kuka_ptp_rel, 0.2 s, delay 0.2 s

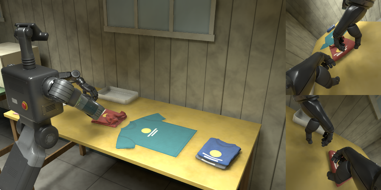R joints 48 -6 -79 90 -4 -113 93, 421 89 83, 19 -8 -98, 91 -36 21, 38, tips 15 20 124, 21 73 125, 4 73 125, -12 74 122, -28 76 109. L joints 56 42 -63 76 109 -61 -67, 509 159 83, 3 -20 -98, -13 97 -20, 38, tips 15 -21 124, 21 -74 126, 4 -73 126, -12 -74 122, -28 -76 110. Torso joints 337. Base. Camera -694 -1283 905, 72 57 -39, 61 -79 -2

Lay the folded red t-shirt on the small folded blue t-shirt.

R: PTP_REL {A1 0.02, A2 0.03, A3 0.07, A4 -0.15, A5 0.07, A6 0.17, A7 -0.04}
R: GRIP(38.3)
L: PTP_REL {A1 0.06, A2 -0.19, A3 -0.02, A4 -0.34, A5 0.02, A6 -0.10, A7 -0.11}
L: GRIP(38.1)
SET_base({forward -8.8, left 27.5, turn_left -5.86})
